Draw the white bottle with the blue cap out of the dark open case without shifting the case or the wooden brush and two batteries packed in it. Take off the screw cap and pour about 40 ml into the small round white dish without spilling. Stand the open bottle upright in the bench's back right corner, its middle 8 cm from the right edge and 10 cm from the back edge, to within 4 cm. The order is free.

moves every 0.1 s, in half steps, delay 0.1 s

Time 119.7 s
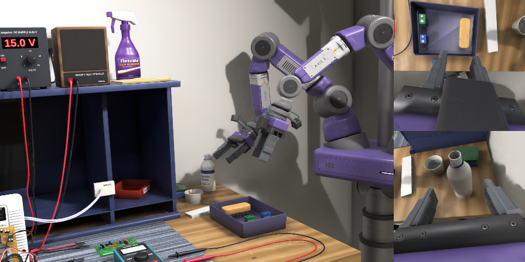C509 R520594672425552459452500588082e566490682 L545576587458591494469492595043e634485592

done
